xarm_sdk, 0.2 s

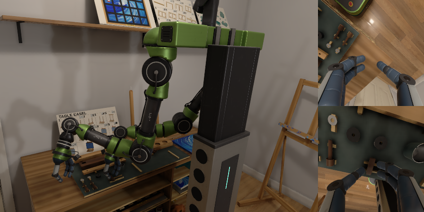R 326 314 48, 0 0 -100, 34 -94 0, 26, tips 0 -22 146, 12 21 146, -12 21 146. L 305 565 143, 0 0 -100, -57 82 0, 26, tips 0 22 145, 12 -21 146, -12 -21 147. Base. Camera -619 762 773, 75 -59 -29, -61 -79 6
right.set_servo_cartesian([325.8, 314.1, 48.2, 179.8, 0.2, 19.9])
right.set_gripper_position(175)
right.move_thumb(0.0, -22.1, 145.7)
right.move_index(11.5, 21.1, 146.5)
right.move_middle(-11.5, 20.8, 146.1)
left.set_servo_cartesian([305.5, 565.3, 143.2, -180.0, -0.1, -145.1])
left.set_gripper_position(174)
left.move_thumb(0.0, 21.9, 145.1)
left.move_index(11.5, -21.1, 146.4)
left.move_middle(-11.5, -20.7, 146.7)
base.move(0.0, 0.0, 0.0)

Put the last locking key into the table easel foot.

right.set_servo_cartesian([326.7, 314.1, 30.3, 180.1, 0.3, 19.8])
right.move_thumb(0.0, -22.7, 145.2)
right.move_index(11.5, 21.3, 147.2)
right.move_middle(-11.5, 20.1, 146.1)
left.set_servo_cartesian([305.5, 564.9, 143.4, -180.0, -0.1, -145.1])
left.set_gripper_position(177)
left.move_thumb(0.0, 22.1, 145.2)
left.move_index(11.5, -21.5, 146.5)
left.move_middle(-11.5, -20.6, 146.5)
